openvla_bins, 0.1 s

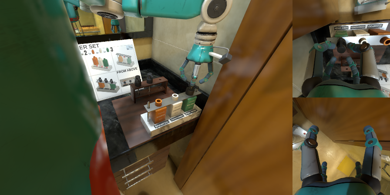R 368 58 -428, 49 49 72, 47 55 -69, 126, tips 0 -73 123, 72 0 123, 0 72 123, -72 0 123. L 180 -70 431, 1 78 62, -38 58 -72, 43, tips 0 29 123, 28 0 123, 0 -28 123, -28 0 123. Base. Head 58 38. Camera 407, 0 -79 -62

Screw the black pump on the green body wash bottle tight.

128 128 128 128 128 128 255 128 128 128 128 128 128 128 128 128 128 128 128 128 128 128 128 128 128 87 128 128 128 128 128 128 128 128 128 128 128 128 128 128 128 128 128
